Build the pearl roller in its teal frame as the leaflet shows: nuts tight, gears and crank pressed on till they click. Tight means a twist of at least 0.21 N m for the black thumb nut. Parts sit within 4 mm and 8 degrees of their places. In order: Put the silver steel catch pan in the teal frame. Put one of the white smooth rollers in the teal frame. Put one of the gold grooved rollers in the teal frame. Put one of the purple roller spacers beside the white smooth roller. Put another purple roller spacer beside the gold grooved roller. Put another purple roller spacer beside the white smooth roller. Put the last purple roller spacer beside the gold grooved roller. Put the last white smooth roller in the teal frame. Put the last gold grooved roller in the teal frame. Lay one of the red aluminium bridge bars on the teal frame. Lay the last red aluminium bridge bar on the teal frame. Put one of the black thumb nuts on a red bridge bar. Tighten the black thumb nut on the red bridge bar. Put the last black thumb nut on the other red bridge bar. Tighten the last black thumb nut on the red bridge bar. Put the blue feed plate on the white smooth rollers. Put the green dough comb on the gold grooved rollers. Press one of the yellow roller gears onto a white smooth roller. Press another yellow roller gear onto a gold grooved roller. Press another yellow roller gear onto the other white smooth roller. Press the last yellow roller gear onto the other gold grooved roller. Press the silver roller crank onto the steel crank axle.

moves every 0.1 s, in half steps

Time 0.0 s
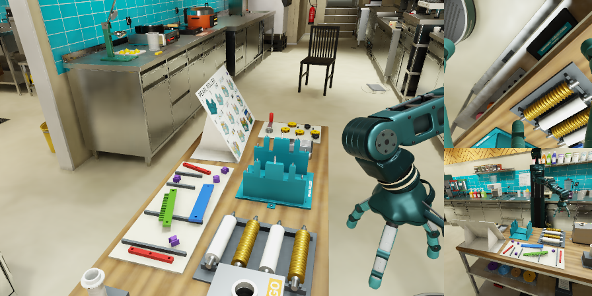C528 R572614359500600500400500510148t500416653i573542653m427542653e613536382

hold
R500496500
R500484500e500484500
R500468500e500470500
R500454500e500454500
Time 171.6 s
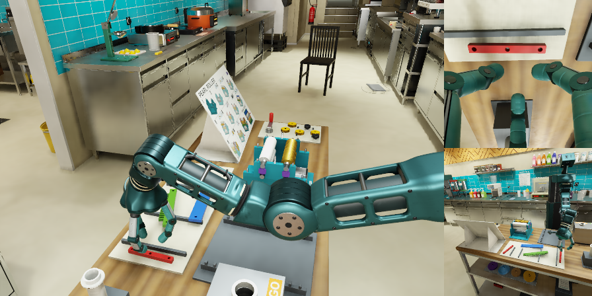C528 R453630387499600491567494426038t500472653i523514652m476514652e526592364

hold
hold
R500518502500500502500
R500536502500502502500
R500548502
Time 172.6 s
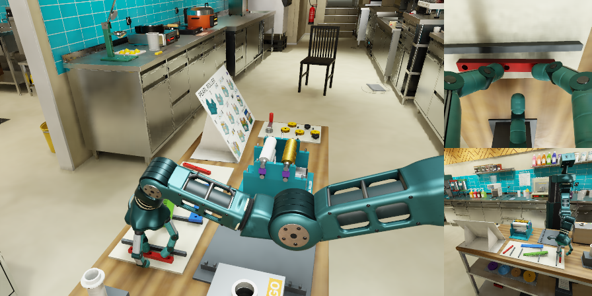C528 R452642388497600492567496426038t500472653i523514652m476514652e529598363

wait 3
R500504500
R500506498
R500508498
R504508494
R510508488i501501501
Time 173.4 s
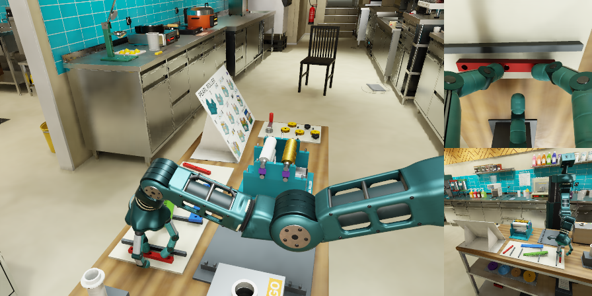C528 R453642387496600492567497425038t500472653i523513652m476514652e529598363

R516508482498500498500
R518508480
R518506480i502501501
R518506478i503502501
R516506482
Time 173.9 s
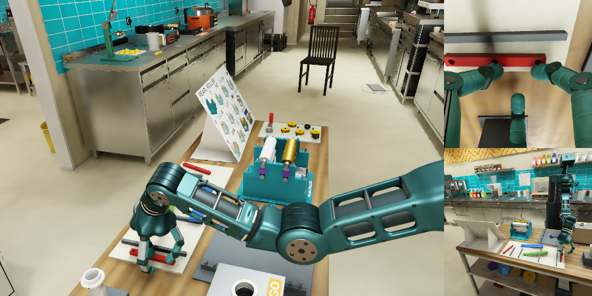C528 R457642383496600492567497425038t500472653i523513652m476514652e532604360

Ri503502501
Ri503502501
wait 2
Ri503502501
R502498500
R500484504t500501499
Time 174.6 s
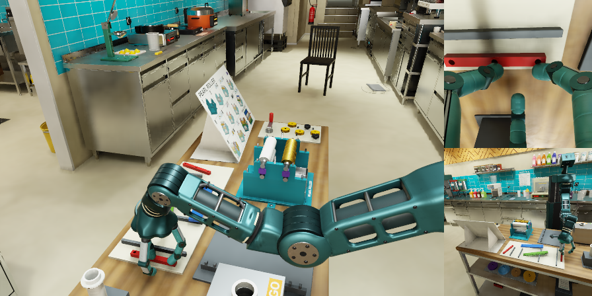C528 R457642382497600492567496426040t500472653i525514653m476514652e532605360

R496468512
R494456522498500498500i499499500
R495458528t500500501
R495464526t500499501
R494476518
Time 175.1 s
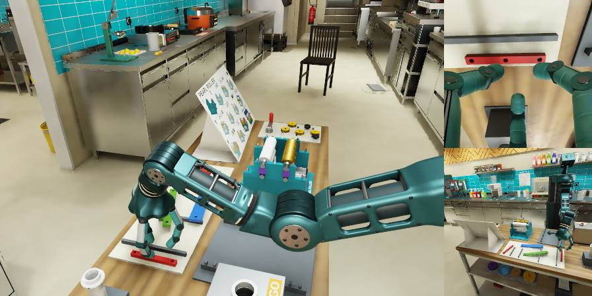C528 R456633387498600491567494426040t500472653i525514653m476514652e529598364

hold
hold
R500500500
hold
R496510502504500498500
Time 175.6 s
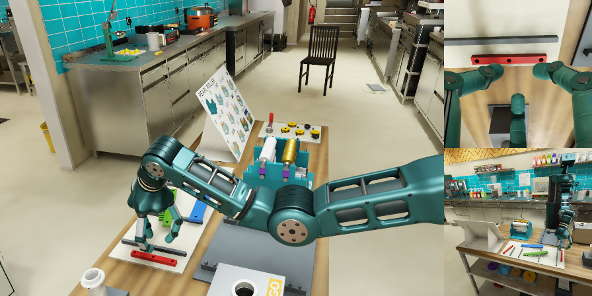C528 R456631388498600491567495426040t500472653i525514653m476514652e528596364

R488528504510498498500
R484544504514498498500
R486554502512498498500
R492550502508498498500
R496538502
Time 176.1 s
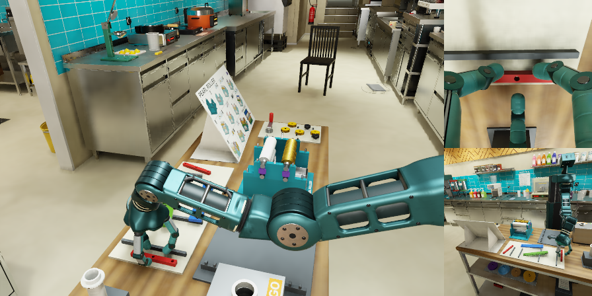C528 R453643390501600500568499427040t500472653i525514653m476514652e528596362

R500524500
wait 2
Ri499500500
hold
Rt500506500i494497500m505497500
Rt500512500i490494500m510494500
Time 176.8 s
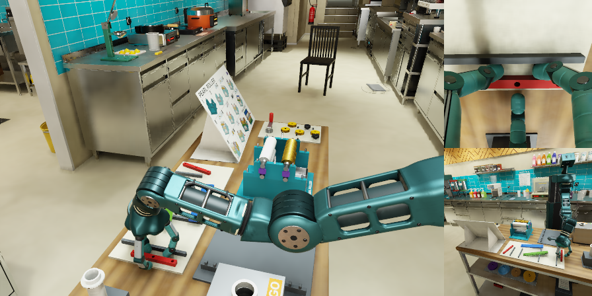C528 R453645389501600500568499427038t500473653i524514653m476514653e528597362

Rt500513500i489493500m510494500
Rt500506499i495497499m505497499
Rt500505498i493496497m506497497
Rt500506497i491495495m510494495
Rt500508496i489494494m512493494
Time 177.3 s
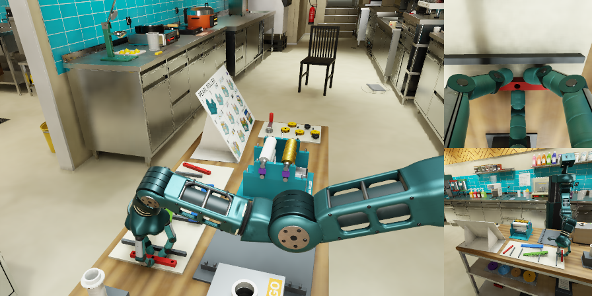C528 R453645389501600500568499427016t500485652i513508652m484509652e528597362

R500500500
hold
hold
hold
hold
R500480502498506504500
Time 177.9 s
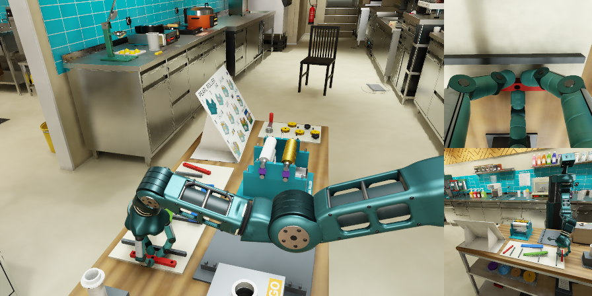C528 R453645389501600500568499427013t500487650i511506650m484509652e528597362

R500464506494514508500
R502460514484532516500
R506466522474550525500
R511468534469562531500
R511468542467566533500
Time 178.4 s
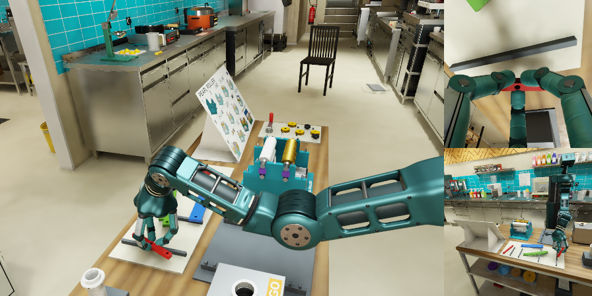C528 R453636394481597487540496409013t500487650i511506650m484509652e531601366

R515470548465568533500
R517472552465570535500
R519476558467570535500
R521478560467570535500
R525478564467570535500
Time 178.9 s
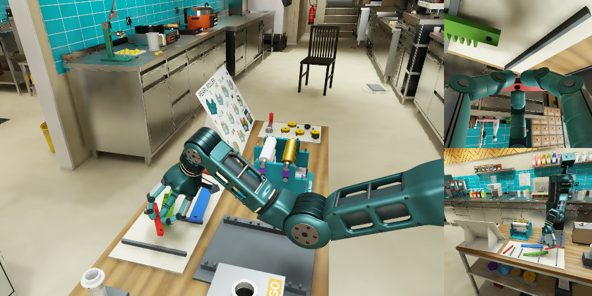C528 R457629407442580484485470406012t500487650i511506650m484509652e540609375

R527476563467570535500
R529478565467570535500
R531478565467570535500
R535480565467570535500
R537478563467570535500
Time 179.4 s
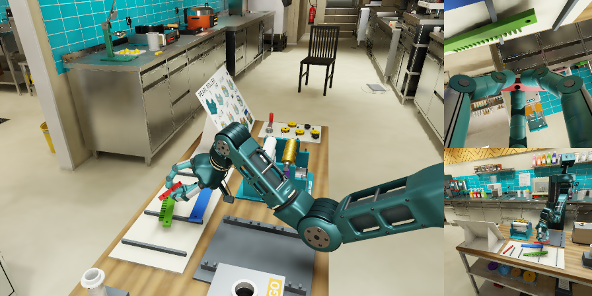C528 R464622425417555510450435443012t500487650i511506650m484509652e549616379

R539480563467570535500
R541478563467570537500
R543480563467570535500
R545478563469570535500
R547478561469570535500
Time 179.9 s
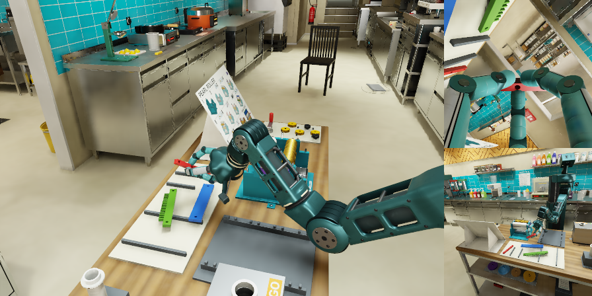C528 R475616443422537550456410498012t500487650i511506650m484509652e555619382

R551478559467572537500
R553478557467572537500
R555478557469572535500
R557478555469570535500
R557478553467570537500
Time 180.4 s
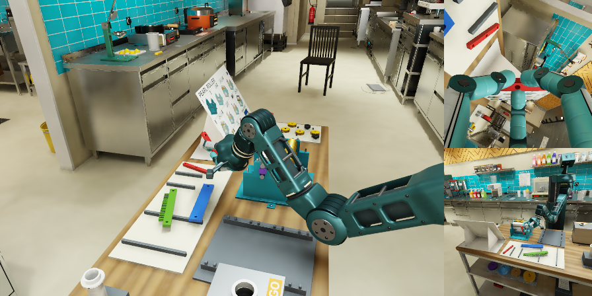C528 R490611459453536581500409540012t500487650i511506650m484509652e555617386

R559478551467570537500
R561476549467572535500
R565478547467572535500
R565480545469570537500
R567480543469570537500
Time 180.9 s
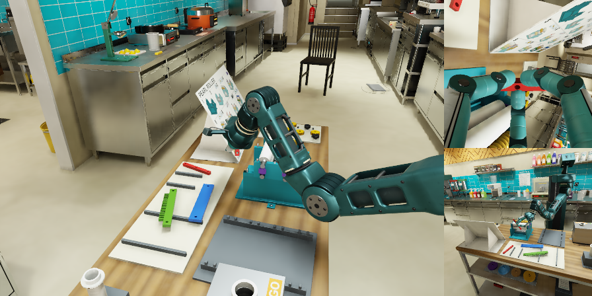C528 R508606471494552585557432546012t500487650i511506650m484509652e554608395

R567480541469570537500
R567482539467570537500
R567484537467570537500
R567486533469570537500
R567490531469570537500
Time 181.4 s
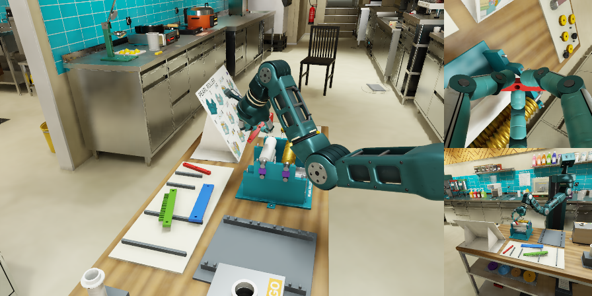C528 R526602481520577560594467511012t500487650i511506650m484509652e559596408

R565494529467570539500
R561496525467568539500
R554502521469568539500
R550508519469568537500
R540514515471564535500
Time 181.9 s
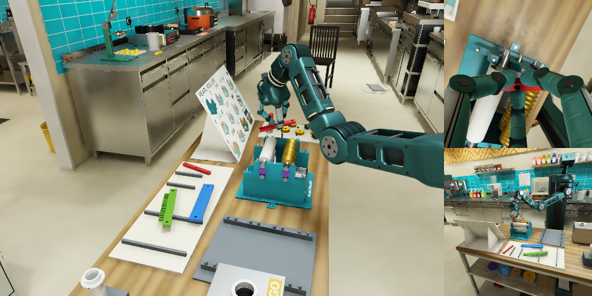C528 R541603486516597521590495456012t500487650i511506650m484509652e569586418

R530516511473556531500
R518516508478544524500
R512512506484532518500
R506508502492518510500
hold
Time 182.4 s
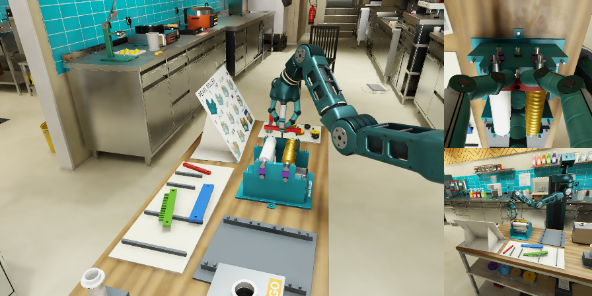C528 R546606487500600500569501428012t500487650i511506650m484509652e576584422

hold
hold
R500500500494500500500
R500502504482500504500
R502504504482502504500
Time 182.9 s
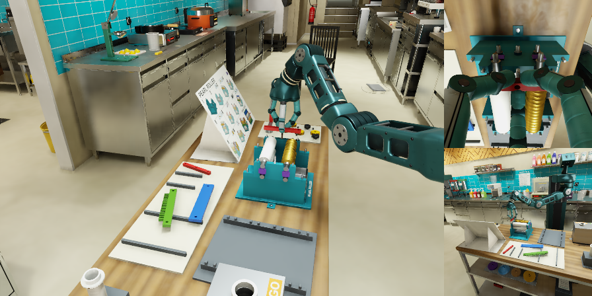C528 R545607487498600495569497427012t500487650i511506650m484509652e577581423

R502508502490502504500
R500510498
R500508498
R500508498
R500510500
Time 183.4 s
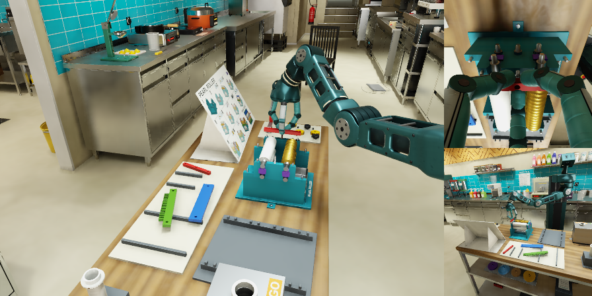C528 R546609488497599490568495427012t500487650i511506650m484509652e578580424

R500512500
R500512500
R500510498
R500508500
R500508500
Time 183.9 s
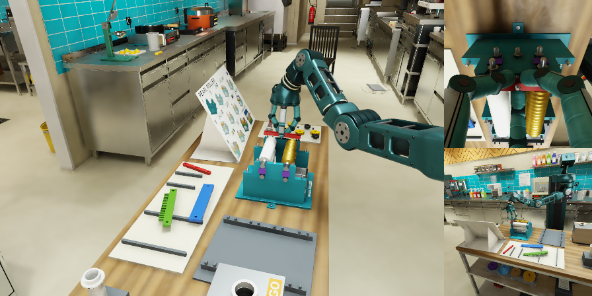C528 R546612488497599490568495427012t500487650i511506650m484509652e578582423

R500508498
R500508498
R500508498
R500506498
hold
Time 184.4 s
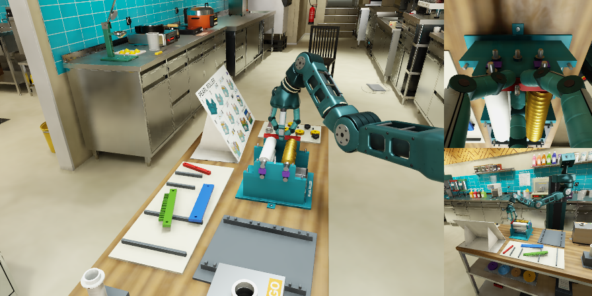C528 R546614488497599491568495427012t500488650i511506650m484509652e578583423

hold
Rt500503499i495497498m509495496
Rt500501500i498499499m503498499
Rt500499500i501500500m499500500
Rt500499500i501501500
Rt500498500i502501500m499501500
Rt500497500i503501500m498501500
Rt500493500i506504500m496503499
Rt500490501i509505501
